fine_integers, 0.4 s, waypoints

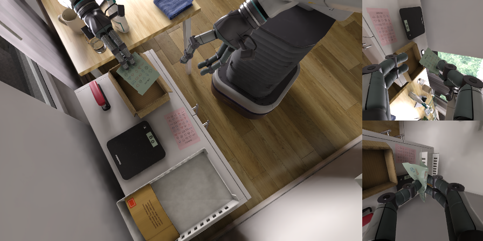R 669 -261 236, 18 81 -56, 13 54 83, 1, tips 0 -10 144, 12 7 147, -12 7 147. L 582 -83 288, 67 -39 -64, 48 -44 76, 54, tips 0 37 146, 12 -35 146, -12 -35 146. Camera 808 77 731, -19 -21 -96, -62 79 -5
66942,-26099,23568,3143,26723,14196,62,0,-1029,14437,1152,747,14660,-1151,739,14656,58242,-8259,28835,21057,10216,6149,5407,0,3661,14553,1151,-3456,14637,-1151,-3456,14637

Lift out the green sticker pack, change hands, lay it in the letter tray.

67545,-24363,26509,2674,25040,16769,0,0,-431,14207,1151,150,14429,-1151,90,14391,58989,-12734,27874,18244,11718,7089,5589,0,3688,14567,1152,-3629,14648,-1151,-3629,14648
